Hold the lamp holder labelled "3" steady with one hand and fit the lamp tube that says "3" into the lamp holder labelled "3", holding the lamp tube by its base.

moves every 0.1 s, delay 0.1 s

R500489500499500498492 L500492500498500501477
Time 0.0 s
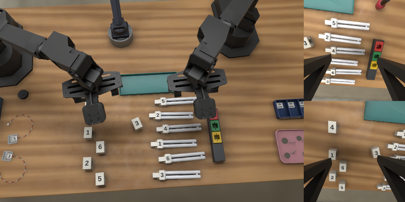C570 R461675315499600500599501514066 L529674319501600501599499514066

R503491499499503497500 L498495495497503502500
R508494497501507495500 L495499488495508504500
R513499496502512494500 L492504480493514506500
R516505494504515494500 L490510473491518507500
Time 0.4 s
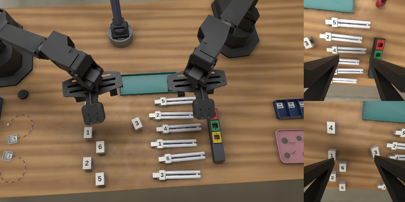C570 R462674315500600501599499511058 L529675317499600499600501509043

R516508493504517494500 L490513470491520507500
R516509492504518495500 L490513469490521507500
R516509492504518494500 L490512468490521508500
R516509492505518495500 L489510467489521508500
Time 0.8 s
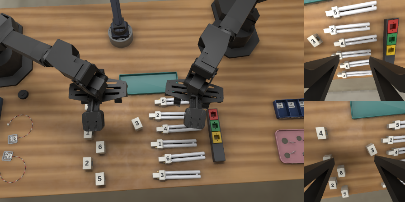C570 R466678313505600506600496492058 L525678309491599490599508486043

R515509492505518494500 L488509466488521509500
R515510492505518494500 L488507465487521509500
R514512493505519495500 L487506465487521509500
R513517495505519496500 L488507465488520508500
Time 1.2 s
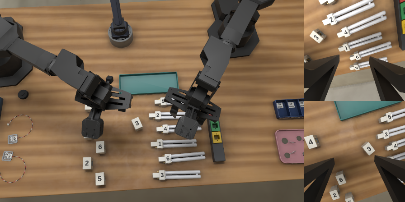C570 R471683312510599510596493473058 L522683299480596483591513462043

R512519496506518497500 L488507466488520508500
R511518496506518497500 L489508466488520508500
R511516495506518496500 L489509466488521509500
R512514494505519496500 L489509467488521509500
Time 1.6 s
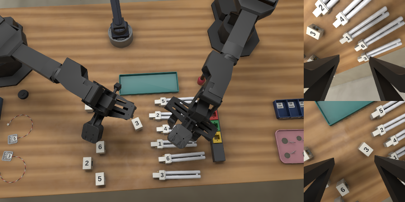C570 R474689311514598514588493454058 L519687290468592479579513440043

R512514493505519496500 L490509468489520509500
R511514494505518496500 L490509468489520508500
R511515494505518496500 L490510468489520508500
R511515495505518495500 L490511469488520508500
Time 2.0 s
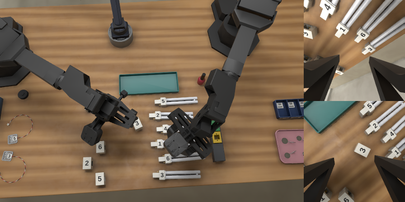C570 R478695309520597516577494437058 L516692281456587479561511422043

R511515495505519495500 L490512470488521509500
R511515495505519495500 L491513472489521509500
R510515495505519496500 L491513473490521509500
R510516495505518496500 L492514475490521508500
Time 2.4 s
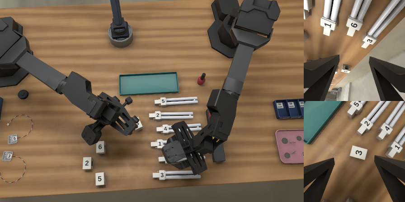C570 R481700308527595516563495422058 L513698273445581481539505408043

R509516495505518496500 L492514476490521508500
R508517495505519495500 L492515477489521508500
R506514496504517496500 L493513479491519508500
R505511496503514496500 L494510483492516507500
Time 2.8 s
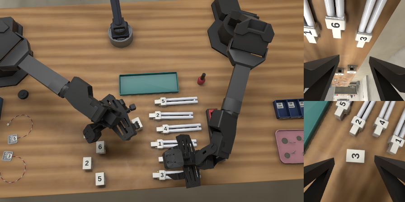C570 R483707307533593516547498412058 L511705267436576488517498401043

R504505497502510497500 L496504488494511505500
hold
L499494495
hold
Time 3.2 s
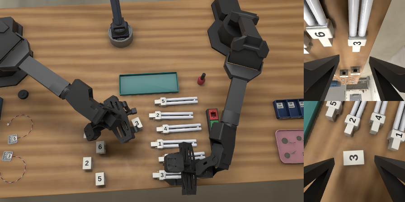C570 R484710307536592515538500407058 L510710264432573492505494400043

L499491497498500502500
R504496498 L496492496
R508499498499501498500 L492495494499499502500
R510505498 L490501492
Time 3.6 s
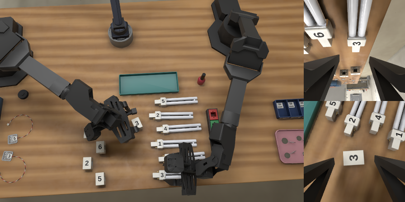C570 R484710307536592515537500407058 L509710264431572492505494400043

R510512498499500499500 L490507492498499503500
R508520500500499500500 L492515494499500502500
R504527501501499501500 L496521497
R502525501 L498520498500500501500
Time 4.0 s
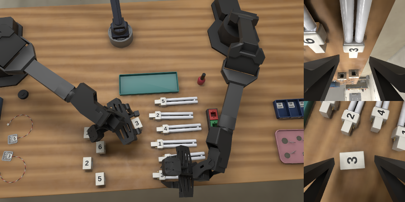C570 R485717306535593515537502407058 L508715262431572492506494400043

R502518501 L498514499
R502510501 L498508499500499501500
R502504501
hold
